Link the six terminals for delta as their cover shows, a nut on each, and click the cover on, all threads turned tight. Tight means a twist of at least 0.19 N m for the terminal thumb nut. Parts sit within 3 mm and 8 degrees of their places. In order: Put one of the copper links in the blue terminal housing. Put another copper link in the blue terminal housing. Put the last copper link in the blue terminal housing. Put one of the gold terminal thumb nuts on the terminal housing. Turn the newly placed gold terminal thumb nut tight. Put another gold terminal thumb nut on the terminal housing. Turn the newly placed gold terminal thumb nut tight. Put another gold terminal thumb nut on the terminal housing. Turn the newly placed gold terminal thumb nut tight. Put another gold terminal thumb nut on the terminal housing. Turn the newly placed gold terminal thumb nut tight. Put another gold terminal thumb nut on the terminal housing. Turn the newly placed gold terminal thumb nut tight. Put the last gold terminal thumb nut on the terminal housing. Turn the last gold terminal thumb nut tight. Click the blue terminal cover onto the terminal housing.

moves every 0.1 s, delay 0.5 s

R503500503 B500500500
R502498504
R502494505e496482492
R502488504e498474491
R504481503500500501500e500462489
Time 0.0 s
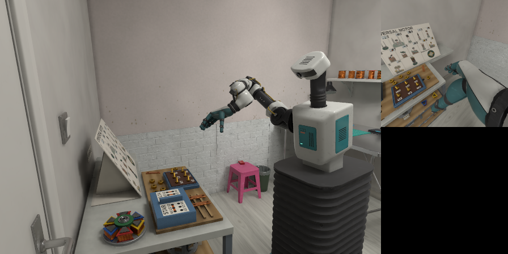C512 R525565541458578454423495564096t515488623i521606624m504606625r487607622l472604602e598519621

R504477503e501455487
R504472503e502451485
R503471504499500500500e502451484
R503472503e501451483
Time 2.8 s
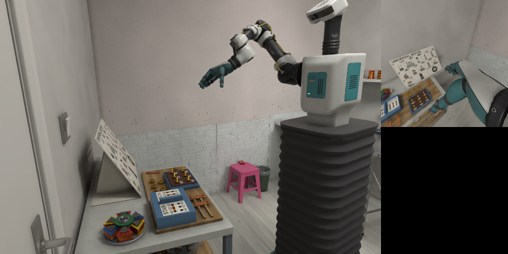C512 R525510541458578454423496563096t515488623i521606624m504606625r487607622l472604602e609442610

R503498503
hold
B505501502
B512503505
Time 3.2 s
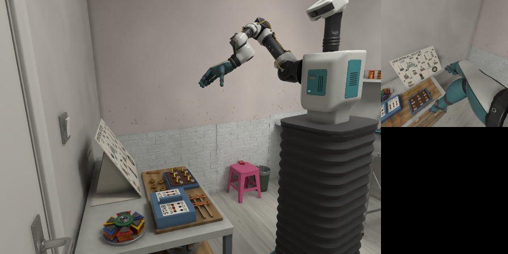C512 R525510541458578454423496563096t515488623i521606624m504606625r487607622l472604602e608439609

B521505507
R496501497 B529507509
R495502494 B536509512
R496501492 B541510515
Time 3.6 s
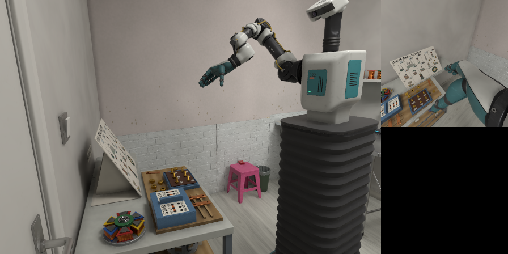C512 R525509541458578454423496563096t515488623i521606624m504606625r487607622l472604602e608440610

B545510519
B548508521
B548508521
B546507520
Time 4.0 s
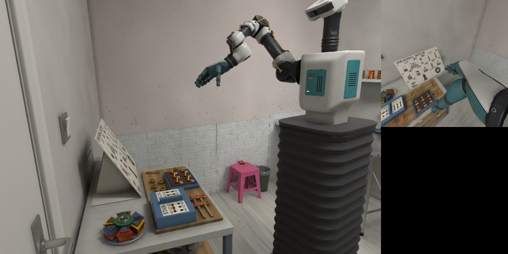C512 R518509534459578452421496561096t515488623i521606624m504606625r487607622l472604602e599437601

B543507519
B539507516
R506496498 B533507513
B527506511
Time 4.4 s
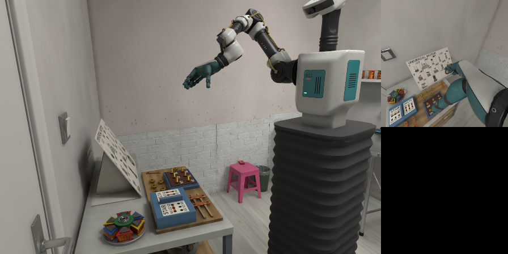C512 R504509512461578451418495558096t515488623i521606624m504606625r487607622l472604602e581434580

B519504508
B511502504
hold
hold
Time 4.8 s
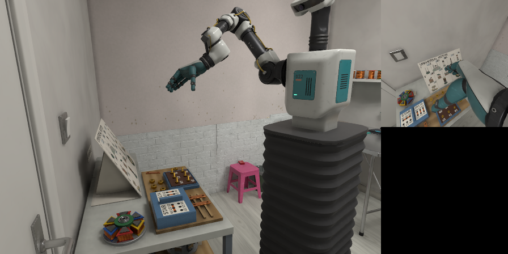C512 R488510494464578449415496553096t515488623i521606624m504606625r487607622l472604602e563435566

hold
hold
hold
hold
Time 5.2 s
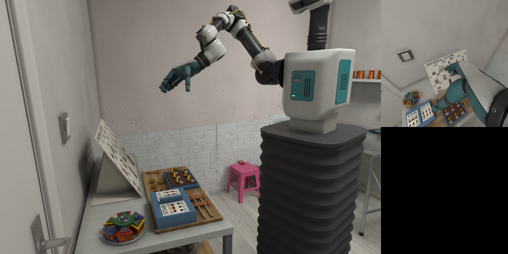C512 R484510485465578449414496552096t515488623i521606624m504606625r487607622l472604602e555435558

hold
hold
hold
hold
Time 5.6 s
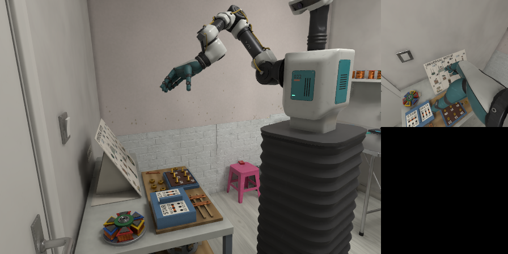C512 R485509487465578448415496552096t515488623i521606624m504606625r487607622l472604602e555435558

hold
Rm500499500
Ri498500500m500488501r500494501l500499501
Ri496500500m500457488r500467498l501482507
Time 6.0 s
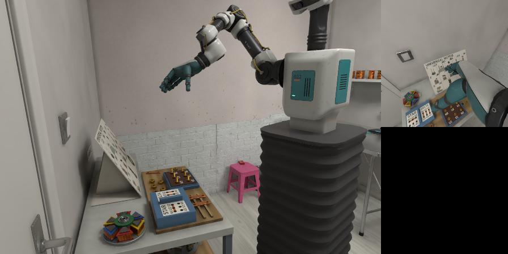C512 R484510486465578448414496552096t515488623i521606624m504606625r487607622l472604602e555435558

Ri495500500m502442464r502438474l505451500
Rm502456455r502445453l507438474
Ri498500500m502480465r503469452l505457454
Rm501495485l503485459
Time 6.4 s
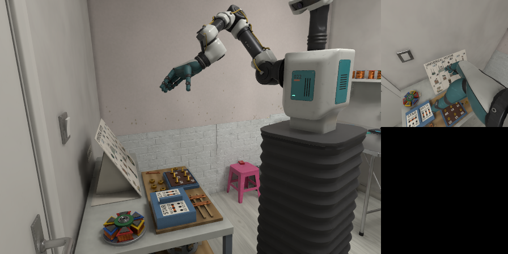C512 R484510486465578448415496552096t515488623i521606624m504606625r487607622l472604602e555435558

Rm500498493r500499491l500500481
Rm500500496l501500494
Rm500500497r500501496l501500497
R501501496498500499500r500500498l500500498
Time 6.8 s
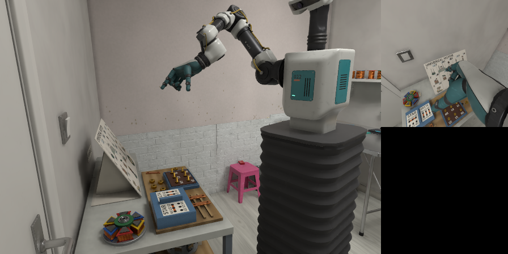C512 R484510486465578448415496552072t515488623i516604624m506546586r490542587l477544591e555435558

R503505492494501496500r500500498l500500499
R505509488489502492500r500500498
R507513483484503489500
R509516479478504486500
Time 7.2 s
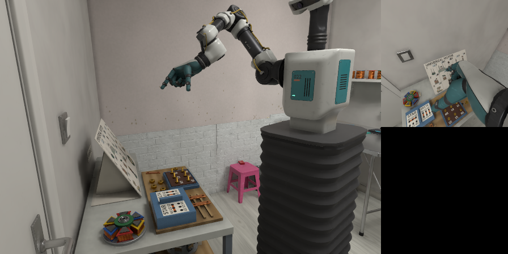C512 R484510486465578448415496552072t515488623i516606624m506543575r490539570l479539561e555435558

R511518475473506482500
R513518472469508478500
R514517470465511474500
R514515468462514470500
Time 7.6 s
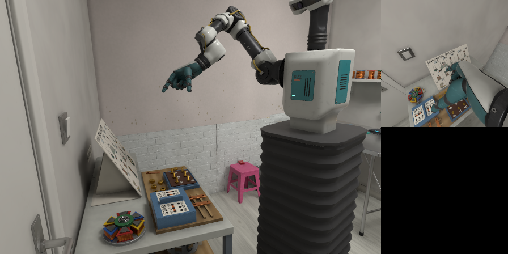C512 R486512483469575441416507553072t515488623i516606624m506543575r490540567l479539559e553436558

R512512468459517466500
R509508470457519463500
R505505474455522460500
R500503478454525456500
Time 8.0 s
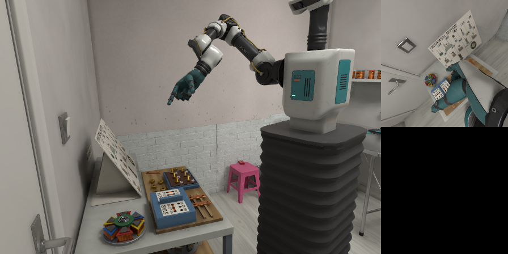C512 R490518473480556419427546550072t515488623i516606624m506543575r490540566l479539559e546443562

R493502485453527453500
R486503492453529451500
R480506500453530450500
R475510509454531449500
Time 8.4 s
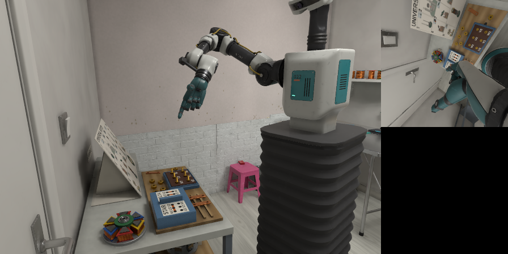C512 R494521462475516404470592524072t515488623i515606624m506543575r490540566l479539559e537456567

R472516518454532449500e510570519
R470523526455533450500e515566516
R470530533455534452500e520561514
R472538539457534454500e524558512
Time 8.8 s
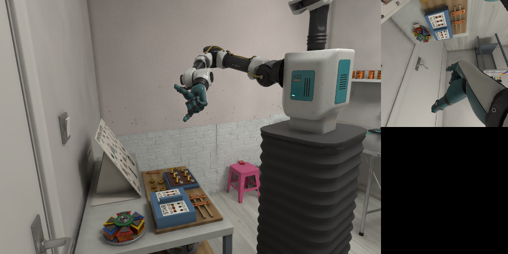C512 R489522458440486421529588463072t515488623i515606624m506543575r490540566l479539559e531477573

R475543543459534458500e528553510
R480547546461534462500e530547508
R486550548464534466500e531542506
R493551547468532470500
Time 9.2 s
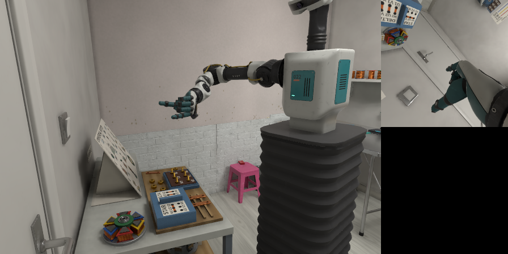C512 R476530468408504460540521411072t515488623i515606624m506543575r490540566l479539559e533499579

R498550545471531473500
R503547542475529477500
R506542538479526481500
R508537533483522485500
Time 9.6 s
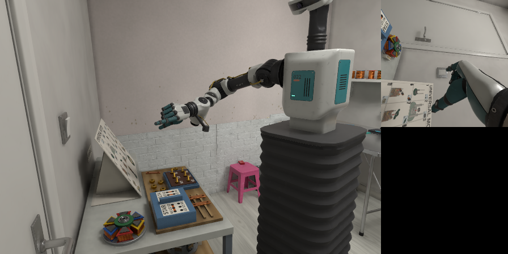C512 R466549486410543490490459409072t515488623i515606624m506543575r490540566l479539559e543519583

R508530526486518488500
R507522519490514491500
R505514512494510494500
R503507505
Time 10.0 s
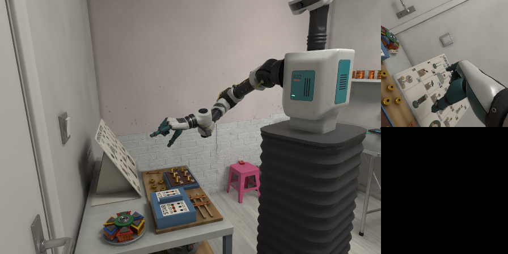C512 R467569504429571501442442443072t515488623i515606624m506543575r490540566l479539559e555533584

hold
R500499499
hold
R499499498500500500500
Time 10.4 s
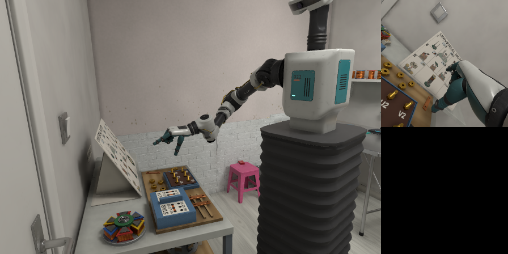C512 R470581515441581502423445469072t515488623i515606624m506543575r490540566l479539559e561537585

R499499498499502499500t500505501i500495501
R495502501494510496500t500512502i500489502
R491506503488519493500t500513501i500487501
R485512506482529489500t500511498i500487494
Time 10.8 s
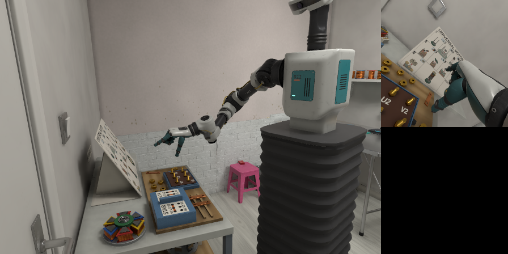C512 R470582516443582502421445472072t515488623i515606624m506543575r490540566l479539559e563538585

R482515507480536487500t500510493i500489490
R480517508480542485500t500511486i500488483
R480517508482544484500t501511485i501489488
R480517509484546484500t501512489i501490493
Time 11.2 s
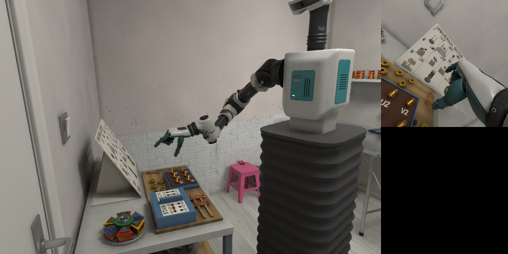C512 R469583517445584503417447481059t515496625i516597625m506543575r490540566l479539559e564542584

R480517510486547483500t501508496i500501500
R481517510489547484500t500506497i501497498m500500498r500501499l500500499
R481516511492547484500t500504498i500495499m500500499r500501500l501500500
R483515510496542486500t500502499
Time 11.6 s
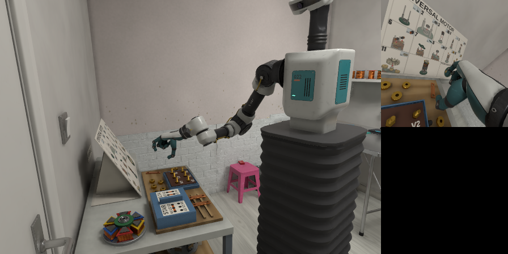C512 R463589520462593502413464535035t516511615i516579612m506543575r490540566l479539559e567565563

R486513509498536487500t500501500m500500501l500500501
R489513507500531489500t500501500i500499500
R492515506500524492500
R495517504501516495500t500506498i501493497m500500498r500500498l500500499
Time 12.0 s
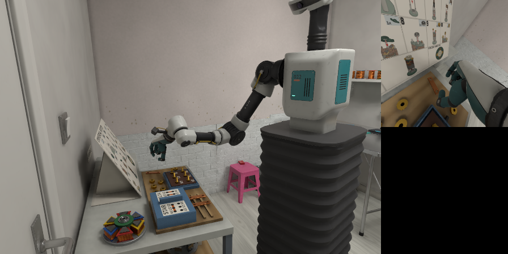C512 R456597523485599500445492583022t517521607i517574608m506543574r490540566l478539559e552571537

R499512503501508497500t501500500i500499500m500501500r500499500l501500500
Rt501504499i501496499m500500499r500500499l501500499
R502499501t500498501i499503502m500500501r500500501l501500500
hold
